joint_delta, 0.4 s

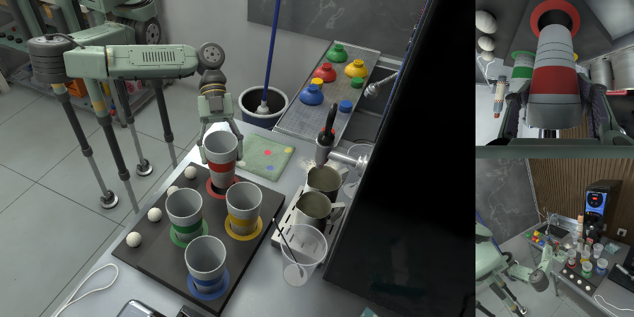R joints 81 106 -87 131 -130 91 -79, 708 -235 950, 56 -61 -57, 74 68 0, 72. Torso joints 612. Base. Camera 1066 -710 1578, -37 57 -73, 84 55 0

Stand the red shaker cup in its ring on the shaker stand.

R490486462501473496516491 B500500500
